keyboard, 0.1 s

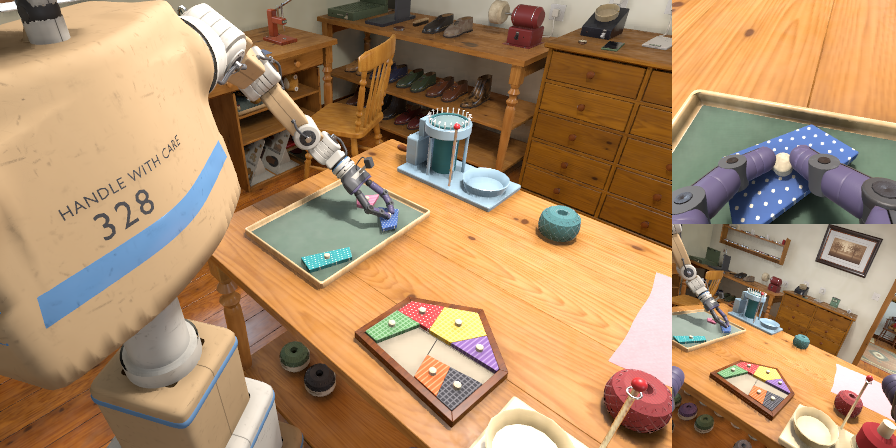R -36 388 147, 42 7 90, 88 -28 -39, 126, tips 0 -74 146, 0 74 147. L 113 685 995, 69 60 -41, -51 0 -86, 8, tips 0 12 146, 0 -13 146. Base. Camera 724, -2 59 81, 100 3 0

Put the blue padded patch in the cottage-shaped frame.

L> d2 r11 s6 q1 x8 thumb 0 1 1 index 0 -2 1
